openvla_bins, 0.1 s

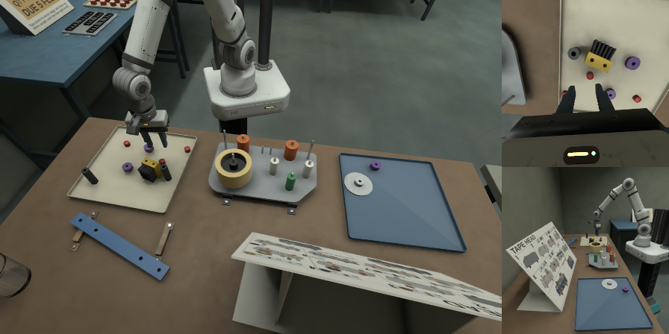R -304 -77 814, -1 60 80, -100 3 -4, 37. Base. Camera 721, 2 -61 -79

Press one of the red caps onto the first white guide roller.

126 130 132 128 128 128 85 128 128 128
